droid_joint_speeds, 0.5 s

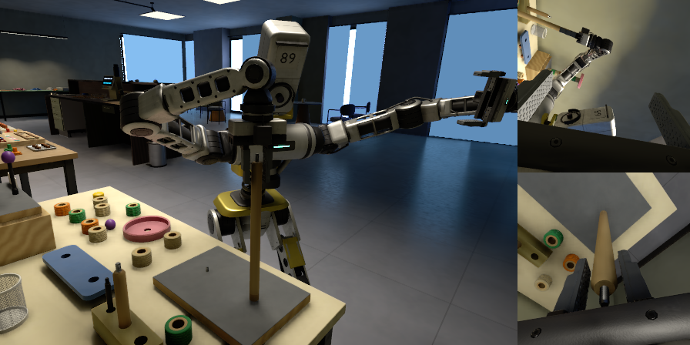R joints 125 46 -96 96 -63 107 -121, 413 -218 336, 0 0 -100, 12 99 0, 33. L joints -55 129 52 38 25 108 -160, 480 343 499, -1 -100 2, 14 2 99, 110. Torso joints 275. Base. Camera 997 -486 533, -87 41 -28, 42 91 2

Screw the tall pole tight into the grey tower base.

[-0.05, 0.00, 0.06, -0.01, -0.02, 0.03, -1.02, 0.70, -0.01, 0.00, 0.00, -0.01, 0.00, 0.00, 0.00, 0.00, 0.000, 0.000, 0.000, 0.000]
